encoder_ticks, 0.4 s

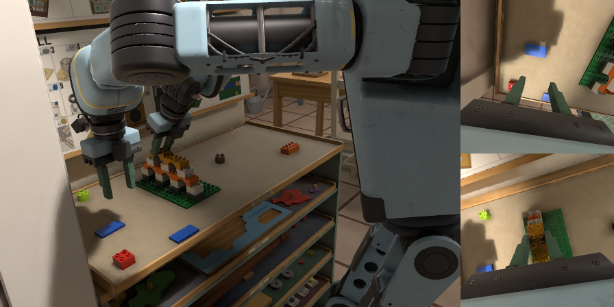R joints 89 15 -96 84 -131 82 -77, 561 -70 924, 45 -17 -88, -45 -89 -5, 31. L joints 106 24 -117 75 101 -67 22, 547 170 932, 0 0 -100, -44 -90 0, 47. Torso joints 501. Base. Camera 106 815 1305, 26 -89 -38, -96 -26 -5
3058,2216,959,2999,563,2980,1171,31,3257,2323,719,2906,3198,1288,2300,47,501,0,0,2048

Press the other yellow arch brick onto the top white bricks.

3059,2196,952,2984,562,2988,1169,0,3257,2323,719,2906,3198,1288,2299,47,500,0,0,2048
